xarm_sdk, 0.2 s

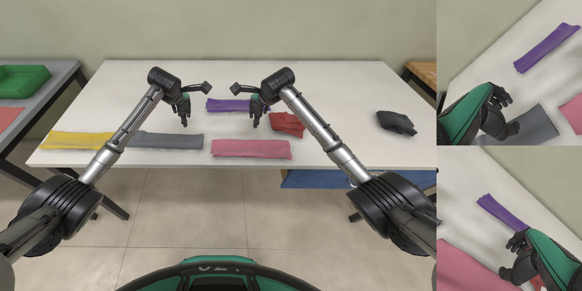R 583 -132 894, -11 0 -99, 99 1 -11, 40, tips 15 19 125, 21 75 125, 4 75 125, -12 75 121, -28 77 110. L 586 117 895, -11 0 -99, -99 -1 11, 40, tips 15 -19 124, 21 -74 126, 4 -74 126, -12 -75 122, -27 -77 109. Base. Head 0 49. Camera 104 -2 1359, 61 0 -79, 0 -100 0
right.set_servo_cartesian([583.1, -132.1, 894.1, -173.6, 0.1, 90.7])
right.set_gripper_position(358)
right.move_thumb(15.2, 19.2, 124.6)
right.move_index(21.1, 74.5, 125.1)
right.move_middle(3.6, 74.8, 125.4)
right.move_ring(-12.4, 75.2, 121.3)
right.move_little(-27.8, 77.0, 109.6)
left.set_servo_cartesian([586.0, 117.1, 895.5, 173.8, -0.1, -89.7])
left.set_gripper_position(358)
left.move_thumb(15.3, -19.0, 124.2)
left.move_index(20.9, -74.4, 125.5)
left.move_middle(4.0, -74.4, 125.5)
left.move_ring(-12.4, -74.8, 121.7)
left.move_little(-27.3, -77.0, 109.3)
base.move(0.0, 0.0, 0.0)
head.move(0.1, 48.7)

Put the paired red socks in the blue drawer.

right.set_servo_cartesian([583.4, -130.8, 894.2, -173.6, 0.2, 90.7])
right.set_gripper_position(361)
right.move_thumb(15.2, 18.5, 124.8)
right.move_index(21.1, 74.6, 125.1)
right.move_middle(3.6, 74.9, 125.4)
right.move_ring(-12.4, 75.3, 121.2)
right.move_little(-27.8, 77.1, 109.5)
left.set_servo_cartesian([586.2, 118.3, 895.2, 173.8, -0.2, -89.7])
left.set_gripper_position(356)
left.move_thumb(15.1, -18.2, 124.3)
left.move_index(20.9, -74.3, 125.5)
left.move_middle(4.5, -75.1, 125.0)
left.move_ring(-12.0, -75.0, 121.6)
left.move_little(-27.9, -77.0, 109.7)
base.move(-1.0, -34.4, 0.0)
